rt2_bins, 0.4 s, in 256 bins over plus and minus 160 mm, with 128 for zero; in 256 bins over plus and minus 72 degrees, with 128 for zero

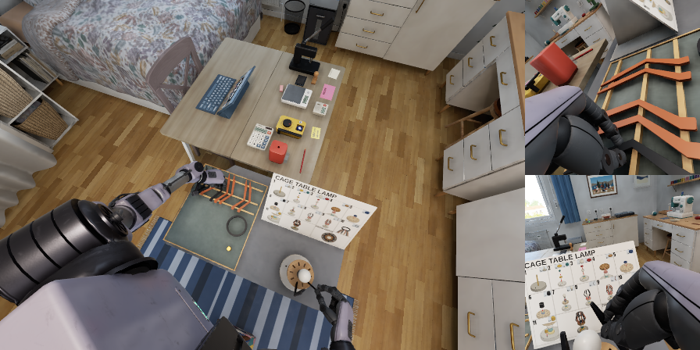R 259 -160 279, 9 69 -71, 100 -6 7, 0, tips 14 41 125, 21 55 125, 5 55 126, -12 43 56, -28 41 50. L 302 442 24, 4 -4 -100, -86 52 -5, 0, tips 16 -38 124, 21 -56 125, 5 -45 63, -12 -43 55, -28 -40 50. Base. Head 44 67. Camera 202 40 1008, 28 27 -92, 69 -72 0

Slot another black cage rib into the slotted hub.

0 128 128 120 128 128 128 255 128 128 128 128 128 128 128 128 128 128 128 128 128 128 128 128 128 128 128 128 128 255 128 128 128 128 128 128 128 128 128 128 128 128 128 128 128 128 128 128 128 128
